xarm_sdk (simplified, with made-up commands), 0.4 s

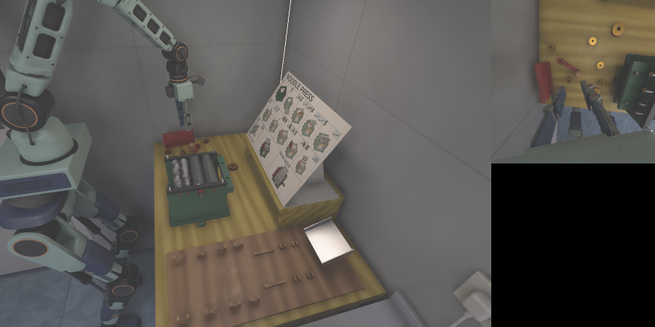R 444 179 164, 2 3 -100, 36 -93 -2, 38. Base. Camera 403 -780 700, 24 75 -62, 96 -28 4
arm.set_servo_cartesian([443.9, 178.6, 164.0, -179.0, -1.5, 21.3])
arm.set_gripper_position(231)
base.move(0.0, 0.0, 0.0)

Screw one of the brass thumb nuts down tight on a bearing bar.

arm.set_servo_cartesian([477.3, 120.0, 97.6, -180.1, -0.7, 54.6])
base.move(0.0, -0.1, 0.0)
